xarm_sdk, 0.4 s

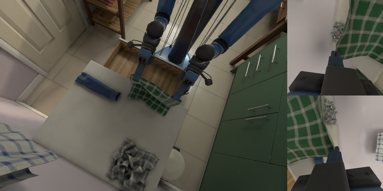R 606 -153 968, 91 7 -41, 40 3 91, 2. L 609 48 967, 91 -10 -41, -41 4 -91, 2. Base. Camera 845 -55 1521, -30 -6 -95, -43 90 8
right.set_servo_cartesian([606.0, -153.4, 967.7, 114.0, -0.1, 94.2])
right.set_gripper_position(18)
left.set_servo_cartesian([609.5, 48.2, 967.4, -114.3, -0.1, -96.3])
left.set_gripper_position(17)
base.move(0.0, 0.0, 0.0)

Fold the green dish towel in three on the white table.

right.set_servo_cartesian([635.3, -153.2, 943.4, 118.0, 0.2, 93.7])
right.set_gripper_position(16)
left.set_servo_cartesian([637.8, 48.0, 943.1, -117.9, 0.4, -95.8])
left.set_gripper_position(4)
